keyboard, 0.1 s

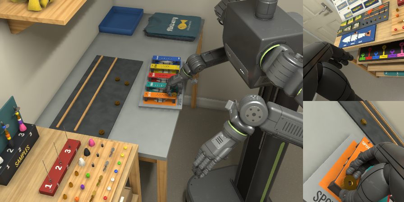R 88 1077 1242, 0 100 0, -100 0 6, 24, tips 13 19 104, 20 55 105, 5 56 105, -8 34 55, -18 33 50. L 148 758 578, 0 100 0, 91 0 41, 81, tips 13 10 103, 18 -89 104, 3 -90 105, -11 -90 102, -24 -88 86. Base. Camera 1963, -1 67 74, 100 2 0

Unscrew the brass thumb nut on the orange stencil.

R> d1 q9 x20 thumb 0 1 0 index 0 -1 0 L> w1
